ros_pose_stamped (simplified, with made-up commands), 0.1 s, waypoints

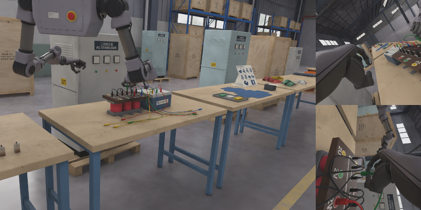R 480 -173 208, 61 46 -65, -38 88 27, 0, tips 14 35 108, 22 55 109, 5 45 62, -12 43 56, -28 41 51. L 512 172 285, 43 -43 -80, -61 51 -60, 10, tips 15 -29 108, 22 -64 109, 5 -44 75, -11 -40 66, -27 -37 59. Base. Camera -1229 -610 552, 96 12 -26, 14 -99 7
right_pose: {position: {x: 0.4799, y: -0.1729, z: 0.2081}, orientation: {x: -0.130, y: 0.898, z: 0.203, w: 0.369}}
right_gripper: {position: 0.0002}
right_thumb: {thumb_x: 0.0140, thumb_y: 0.0346, thumb_z: 0.1083}
right_index: {index_x: 0.0216, index_y: 0.0546, index_z: 0.1091}
right_middle: {middle_x: 0.0050, middle_y: 0.0451, middle_z: 0.0623}
right_ring: {ring_x: -0.0118, ring_y: 0.0428, ring_z: 0.0557}
right_little: {little_x: -0.0278, little_y: 0.0406, little_z: 0.0505}
left_pose: {position: {x: 0.5121, y: 0.1718, z: 0.2848}, orientation: {x: -0.393, y: 0.862, z: -0.299, w: 0.112}}
left_gripper: {position: 0.0099}
left_thumb: {thumb_x: 0.0152, thumb_y: -0.0289, thumb_z: 0.1080}
left_index: {index_x: 0.0224, index_y: -0.0638, index_z: 0.1091}
left_middle: {middle_x: 0.0050, middle_y: -0.0438, middle_z: 0.0745}
left_ring: {ring_x: -0.0113, ring_y: -0.0399, ring_z: 0.0664}
left_little: {little_x: -0.0270, little_y: -0.0374, little_z: 0.0593}
base: {forward: 0.0000, left: 0.0000, turn_left: 0.000}

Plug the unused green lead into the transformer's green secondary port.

right_pose: {position: {x: 0.4807, y: -0.1722, z: 0.1790}, orientation: {x: -0.130, y: 0.898, z: 0.202, w: 0.368}}
right_gripper: {position: 0.0003}
right_thumb: {thumb_x: 0.0170, thumb_y: 0.0481, thumb_z: 0.1018}
right_index: {index_x: 0.0205, index_y: 0.0421, index_z: 0.1016}
right_middle: {middle_x: 0.0050, middle_y: 0.0446, middle_z: 0.0626}
right_ring: {ring_x: -0.0117, ring_y: 0.0429, ring_z: 0.0557}
right_little: {little_x: -0.0276, little_y: 0.0406, little_z: 0.0505}
left_pose: {position: {x: 0.5119, y: 0.1716, z: 0.2845}, orientation: {x: -0.391, y: 0.863, z: -0.301, w: 0.112}}
left_gripper: {position: 0.0101}
left_thumb: {thumb_x: 0.0154, thumb_y: -0.0280, thumb_z: 0.1083}
left_index: {index_x: 0.0227, index_y: -0.0642, index_z: 0.1092}
left_middle: {middle_x: 0.0050, middle_y: -0.0441, middle_z: 0.0752}
left_ring: {ring_x: -0.0113, ring_y: -0.0402, ring_z: 0.0668}
left_little: {little_x: -0.0275, little_y: -0.0373, little_z: 0.0594}
base: {forward: 0.0001, left: -0.0001, turn_left: 0.000}
